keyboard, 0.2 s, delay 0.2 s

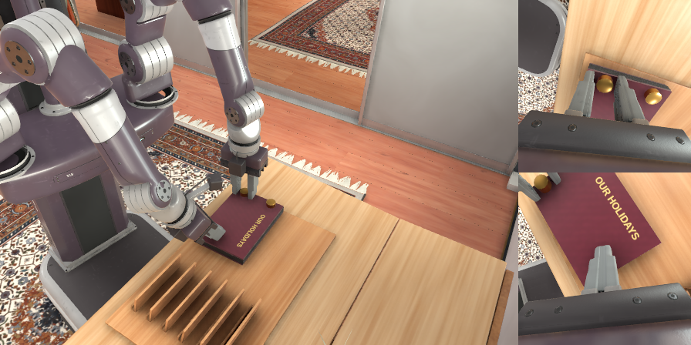R -82 693 619, 45 82 34, 61 0 -80, 0. L -27 697 757, -1 100 0, 91 1 -41, 30. Base. Camera 741, 1 65 76, 100 -1 0

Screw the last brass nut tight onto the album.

L> d1 q24
